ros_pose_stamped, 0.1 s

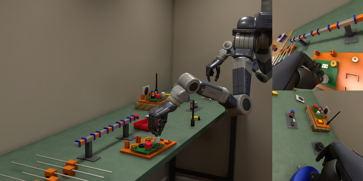R 403 -401 139, 0 0 -100, 70 71 0, 17, tips 15 25 124, 15 70 126, 6 43 74, -10 40 66, -21 39 59. L 324 643 77, 3 0 -100, -82 -57 -3, 0, tips 15 -40 125, 24 -51 126, 7 -51 126, -10 -40 66, -22 -39 60. Base. Camera -279 1996 533, 45 -87 -19, -89 -46 1
right_pose: {position: {x: 0.4031, y: -0.4007, z: 0.1385}, orientation: {x: -0.381, y: -0.925, z: 0.000, w: 0.000}}
right_gripper: {position: 0.0166}
right_thumb: {thumb_x: 0.0151, thumb_y: 0.0251, thumb_z: 0.1240}
right_index: {index_x: 0.0150, index_y: 0.0702, index_z: 0.1256}
right_middle: {middle_x: 0.0065, middle_y: 0.0433, middle_z: 0.0741}
right_ring: {ring_x: -0.0099, ring_y: 0.0401, ring_z: 0.0661}
right_little: {little_x: -0.0211, little_y: 0.0392, little_z: 0.0592}
left_pose: {position: {x: 0.3238, y: 0.6434, z: 0.0768}, orientation: {x: -0.885, y: 0.465, z: -0.014, w: 0.008}}
left_gripper: {position: 0.0000}
left_thumb: {thumb_x: 0.0151, thumb_y: -0.0400, thumb_z: 0.1249}
left_index: {index_x: 0.0237, index_y: -0.0508, index_z: 0.1259}
left_middle: {middle_x: 0.0065, middle_y: -0.0513, middle_z: 0.1257}
left_ring: {ring_x: -0.0100, ring_y: -0.0403, ring_z: 0.0660}
left_little: {little_x: -0.0216, little_y: -0.0387, little_z: 0.0597}
base: {forward: 0.0000, left: 0.0000, turn_left: 0.000}

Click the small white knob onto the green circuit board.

right_pose: {position: {x: 0.4033, y: -0.4009, z: 0.1383}, orientation: {x: -0.381, y: -0.925, z: -0.001, w: 0.001}}
right_gripper: {position: 0.0163}
right_thumb: {thumb_x: 0.0150, thumb_y: 0.0253, thumb_z: 0.1240}
right_index: {index_x: 0.0148, index_y: 0.0703, index_z: 0.1255}
right_middle: {middle_x: 0.0064, middle_y: 0.0434, middle_z: 0.0741}
right_ring: {ring_x: -0.0099, ring_y: 0.0402, ring_z: 0.0661}
right_little: {little_x: -0.0208, little_y: 0.0391, little_z: 0.0593}
left_pose: {position: {x: 0.3227, y: 0.6451, z: 0.0763}, orientation: {x: -0.885, y: 0.465, z: -0.001, w: -0.001}}
left_thumb: {thumb_x: 0.0167, thumb_y: -0.0529, thumb_z: 0.1198}
left_index: {index_x: 0.0222, index_y: -0.0443, index_z: 0.1229}
left_middle: {middle_x: 0.0055, middle_y: -0.0443, middle_z: 0.1221}
left_ring: {ring_x: -0.0100, ring_y: -0.0403, ring_z: 0.0640}
left_little: {little_x: -0.0206, little_y: -0.0392, little_z: 0.0582}
